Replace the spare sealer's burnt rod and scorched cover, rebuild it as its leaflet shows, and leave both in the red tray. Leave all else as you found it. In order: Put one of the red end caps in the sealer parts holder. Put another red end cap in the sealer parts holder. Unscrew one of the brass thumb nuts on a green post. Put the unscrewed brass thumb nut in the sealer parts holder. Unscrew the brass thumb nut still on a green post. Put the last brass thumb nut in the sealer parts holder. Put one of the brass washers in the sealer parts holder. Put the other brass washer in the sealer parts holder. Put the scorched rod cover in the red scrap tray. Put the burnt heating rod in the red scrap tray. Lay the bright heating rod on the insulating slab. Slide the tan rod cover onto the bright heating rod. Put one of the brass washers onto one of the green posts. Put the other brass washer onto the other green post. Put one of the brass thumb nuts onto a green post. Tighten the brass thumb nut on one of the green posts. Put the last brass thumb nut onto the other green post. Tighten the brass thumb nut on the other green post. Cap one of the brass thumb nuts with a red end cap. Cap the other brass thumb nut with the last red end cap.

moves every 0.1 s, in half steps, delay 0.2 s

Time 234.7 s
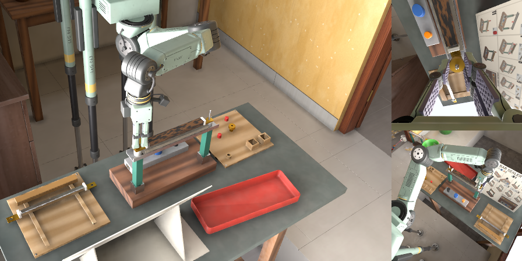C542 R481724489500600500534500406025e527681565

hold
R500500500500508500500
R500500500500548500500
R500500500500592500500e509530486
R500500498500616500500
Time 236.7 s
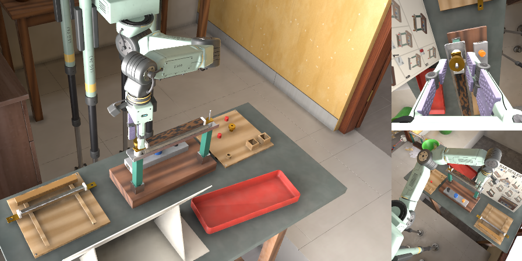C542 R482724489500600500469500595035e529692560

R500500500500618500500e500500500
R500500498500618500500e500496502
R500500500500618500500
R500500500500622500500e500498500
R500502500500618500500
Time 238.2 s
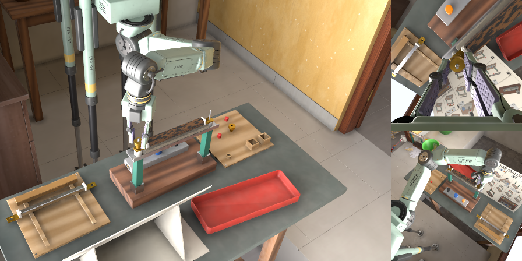C542 R482724488500600500599500485026e529693559

R500500500500380500500
R500500500500380500500
R500498500500380500500
R502498500500382500500
R500498500500382500500e496480510
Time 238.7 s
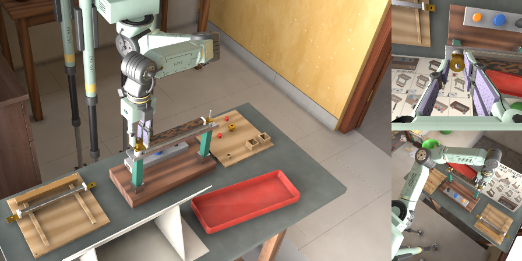C542 R481724488500600500568500573026e528687562

R500498500500380500500e498488506
R500500500500380500500e498492504
R500500500500380500500e500500500
R500498500500382500500e500500500
R500498500500380500500e502504498
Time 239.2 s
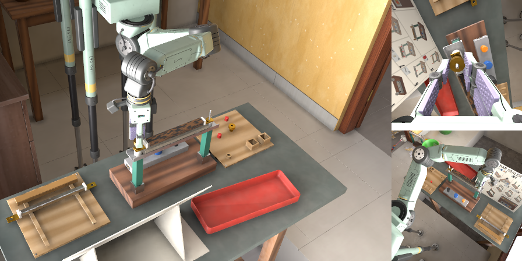C542 R481724488500600500466500594026e527683564

R500498500500378498500
R500498500500382498500e500500500
R500498500500380500500e500500502
R500498500498382500500e502506498
R500500500498380500500
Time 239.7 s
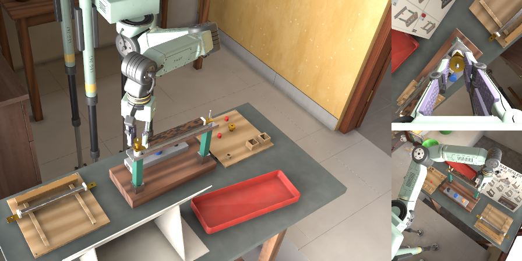C542 R482724488500600500401500514026e527683564

R500500500500382500500e500500500
R500500500500380500500e500500500
R500498500500380500500e500506496
R500498500500380500500e500500500
R500500500500380500500e498498498
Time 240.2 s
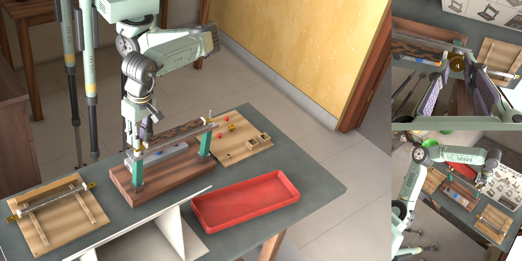C542 R482724488500600500442500419026e527683564

R500500500500390500500e500500498
R500500500500428500500
hold
R500500500500496500500
hold
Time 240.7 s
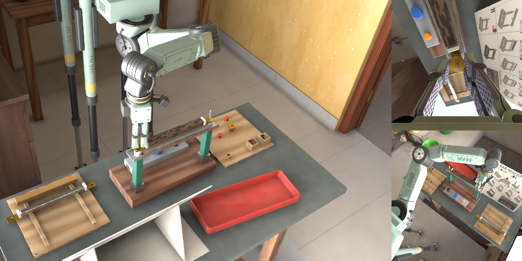C542 R481724489500600500532500405026e527683564

R500500500500500500510
R500500500500500500508
hold
hold
R500500500500508500500
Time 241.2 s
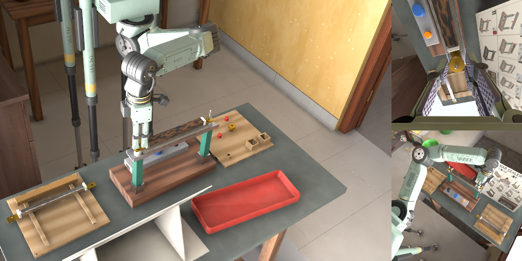C542 R481724488500600500534500406034e527683564

R500500500500548500500
R500500500500592500500
R500500500500614500500
R500500500500618500500
R500500500500622500500e505534484
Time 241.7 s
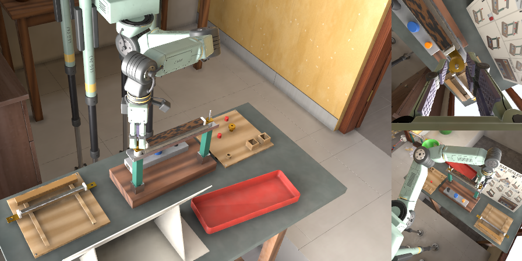C542 R481724489500600500491500400034e528685563

R500500500500618500500
R500502500500620500500e500516492
R500500500500618500500e500500500
R500498500500620500500
R500500500500620500500e500500500
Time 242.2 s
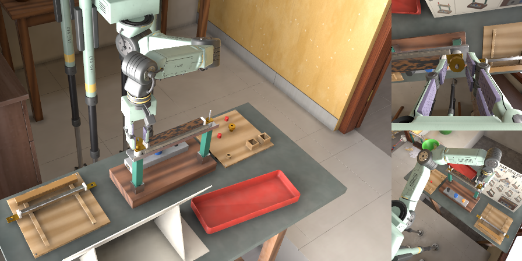C542 R482724489500600500407500462034e529692560

R500502500500618500500e500496502
R500500500500620500500
R500498500500620500500e500496502
R500502500500618500500
R500500500500618500500e500504498
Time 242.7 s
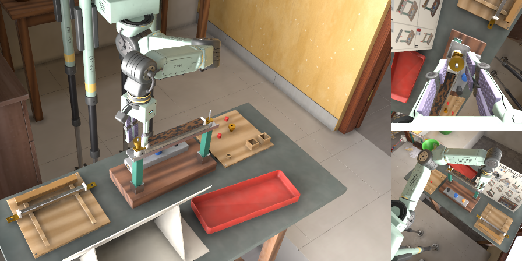C542 R481724489500600500425500566034e529692559

R500500500500620500500e500494504
R500500500500618500500
R500500500500616500500e500498500
R500500498500618500500e500496502
R500500500500618500500
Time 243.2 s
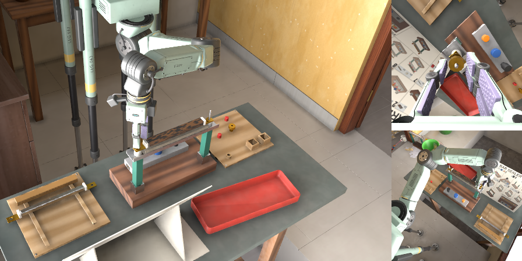C542 R481724489500600500523500597034e529692560

R500500500500622500500e500500500
R500500500500620500500e500494502
R500500500500620500500
R500500500500610500486
R502500500500570500500
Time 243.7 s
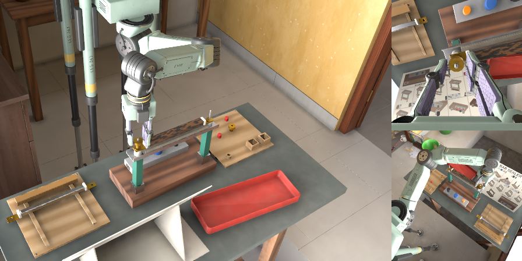C542 R481724489500600500597500525034e529692560

R500500500500526500500
hold
hold
hold
R500500500500492500500
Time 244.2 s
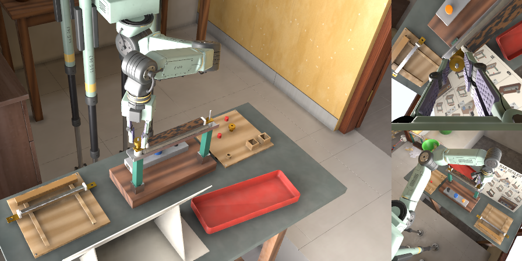C542 R481724488500600500598500483026e529695559

R500500500500452500500
R500500500500408500500
R500500500500386500500
R500500500500382500500
R500500500500380500500
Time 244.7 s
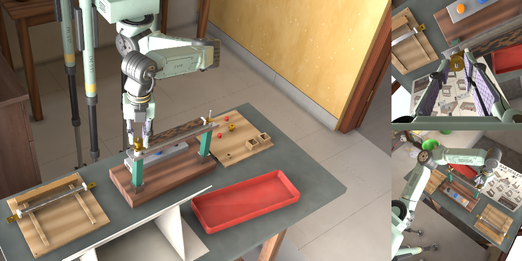C542 R481724488500600500596500527025e529693559

R500500500500382500500
R500500500500380500500
R500500500500382500500
R500500500500380500500e496482508
R500500500500380500500e498490506
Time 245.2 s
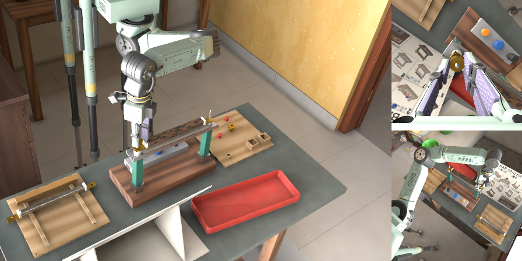C542 R481724488500600500521500598025e528686562

R500500500500382500500e498496502
R500500500500380500500e500500502
R500500500500380500500e502502500
R500500500500382500500e502502500
R500500500500382498500e498494504
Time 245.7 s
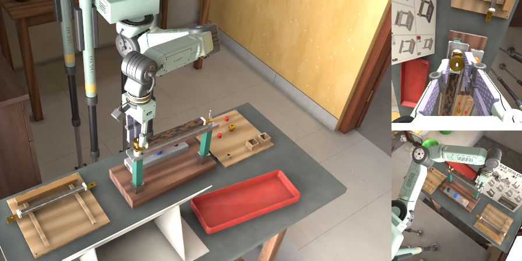C542 R481724488500600500423500563025e527683564

R500500500500382498500e500500500
R500500500500382500500e500498502
R500500500498382500500e502504500
R500500500500382498500
R500500500500380500500e500502498
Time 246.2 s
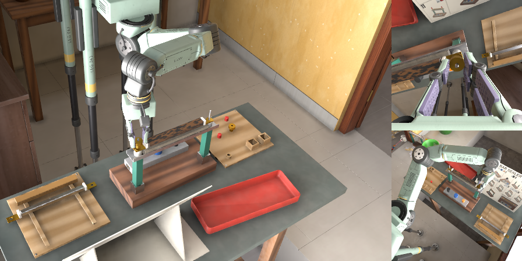C542 R481724489500600500408500462025e527682564

R500500500500382500500e500500498
R502500500500380500500e502506496
R500500500500382500500e500498500
R500500500500386500500
R500498500500428498500
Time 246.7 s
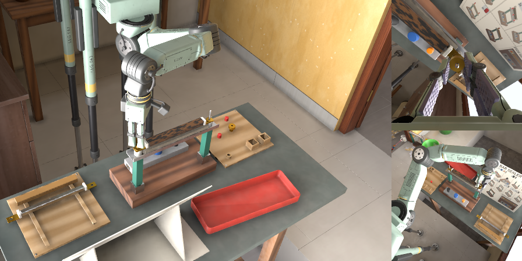C542 R481724489500600500491500400025e527683564

R500496500500472500500
hold
hold
hold
R500480500
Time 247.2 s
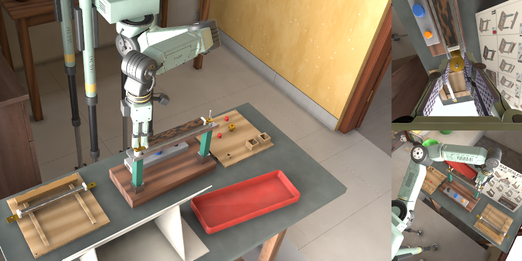C542 R481723489500600500534500406025e527680565

R500460500
R500448500
R502450504500502498500
R509464522500510498500
R520480545500518500500
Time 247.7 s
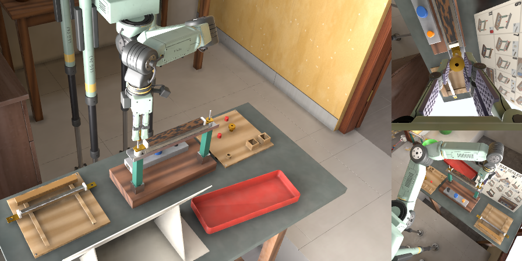C542 R482715489500600500534500406025e525677565

R537502570500528500500
R548516586502534500500e567522571
R555528595502538500500
R559532593502538502500
R562538589502538500500
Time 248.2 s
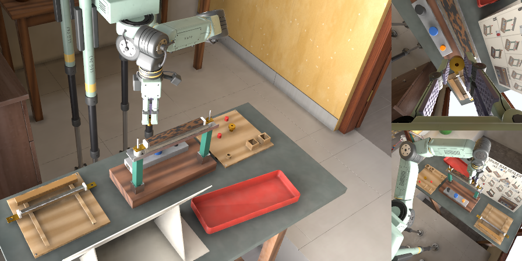C542 R490714505501600499512499401025e533677577

R562540585504538500500
R566544583504540500500e550560581
R568544582502540500500e539548592
R570546580502538500500e527530605
R570548578502538500500e514514615
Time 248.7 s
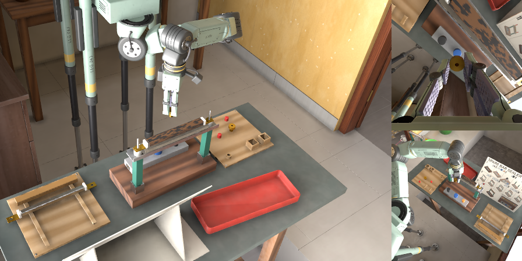C542 R506724527500600499477499403025e549689599

R571548572502538500500e509522607
R573548570500538500500e501522604
R575550570500538500500e491514606
R575550568502538500500e487516601
R575552566502540498500e488532587
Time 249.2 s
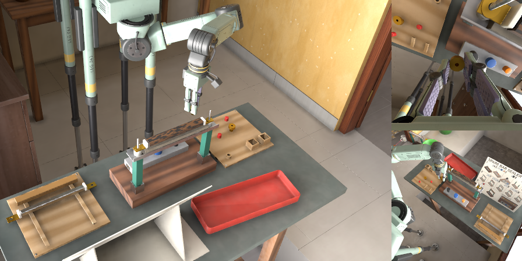C542 R526737547500600500445500417025e553696628

R575552564500540500500e480524583
R577554564500538500500e478526577
R577552562500538498500
R579556560500540498500
R579556560500538500500
